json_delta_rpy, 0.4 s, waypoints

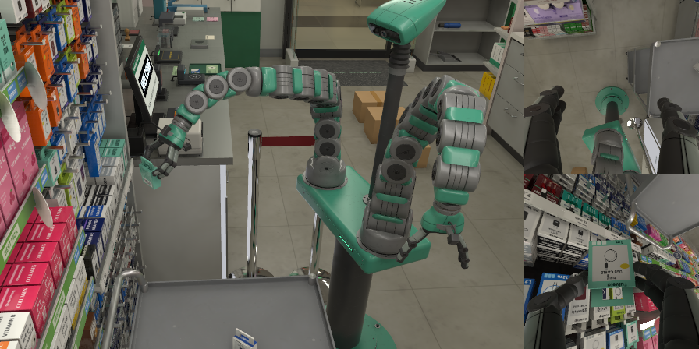R 774 -25 1157, 68 30 -67, -40 92 0, 57, tips 0 -38 145, 12 37 147, -12 36 147. L 229 614 1161, 0 0 -100, 91 -41 0, 126, tips 0 75 145, 12 -74 147, -12 -74 147. Camera 973 1316 1953, -33 -79 -52, -93 37 3

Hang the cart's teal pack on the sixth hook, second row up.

{"right": {"position": {"x": -3.1, "y": -89.4, "z": 94.0}, "rotation": {"roll": 1.4, "pitch": -4.3, "yaw": -27.5}, "grip": 0.33, "thumb": {"thumb_x": 0.0, "thumb_y": 9.0, "thumb_z": -1.1}, "index": {"index_x": 0.0, "index_y": -7.3, "index_z": -0.9}, "middle": {"middle_x": 0.0, "middle_y": -7.3, "middle_z": -0.9}}, "left": {"position": {"x": 0.2, "y": 0.0, "z": 0.0}}}
